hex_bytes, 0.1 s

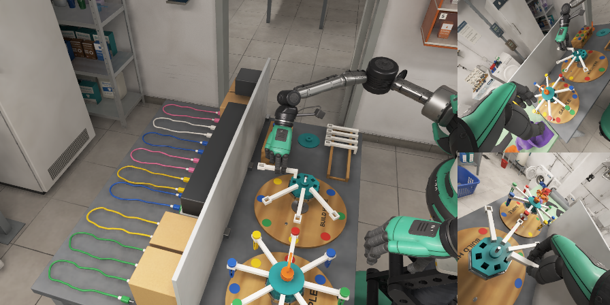R 163 846 830, -1 100 -4, -28 -4 -96, 6, tips 15 36 124, 24 57 126, 7 58 125, -10 43 55, -22 42 50. L 302 606 361, 0 100 0, 79 0 -61, 46, tips 15 -16 125, 21 -77 126, 4 -77 125, -12 -78 122, -28 -80 109. Base. Camera 1023, 0 68 73, 100 1 0

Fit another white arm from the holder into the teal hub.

8047FD810800800800FFF80080080080080080080080080080080080080080080080080080080080080084B800800800800800800800800800800800800800800800800800800
